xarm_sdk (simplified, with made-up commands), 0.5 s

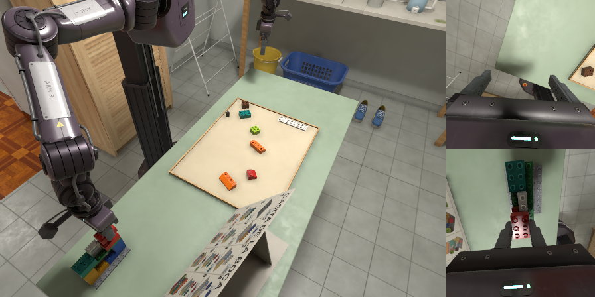R 115 -720 125, 0 0 -100, -94 33 0, 31. L 403 280 178, 0 0 -100, 0 -100 0, 110. Base. Camera 478 -962 795, -14 66 -74, 97 22 1
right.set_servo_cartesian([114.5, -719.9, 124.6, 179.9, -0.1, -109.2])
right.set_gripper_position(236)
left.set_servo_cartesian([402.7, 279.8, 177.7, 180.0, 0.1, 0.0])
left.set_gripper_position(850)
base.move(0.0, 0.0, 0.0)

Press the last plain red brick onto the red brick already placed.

right.set_servo_cartesian([113.6, -722.4, 113.0, 179.9, -0.1, -109.1])
right.set_gripper_position(4)
left.set_servo_cartesian([402.8, 279.4, 177.8, 179.9, 0.1, 0.0])
